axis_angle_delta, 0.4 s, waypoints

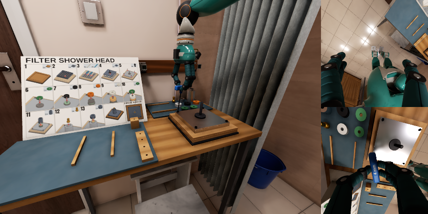R 385 -485 155, 1 1 -100, -96 29 -1, 10, tips 0 -14 145, 12 13 146, -12 15 146. L 342 184 389, 0 -7 -100, 4 -100 7, 126, tips 0 75 145, 12 -74 147, -12 -74 147. Base. Head -52 22. Camera 165 -73 250, 58 -73 -37, -78 -62 0

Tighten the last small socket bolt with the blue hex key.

right position: -0.1 -0.1 -0.2; gripper: 0.0; thumb: 0.0 1.8 -0.8; index: 0.0 -1.2 -0.5; middle: 0.0 -2.0 -0.9
left position: 0.0 -0.1 0.0
base: 0.0 0.0 0.0
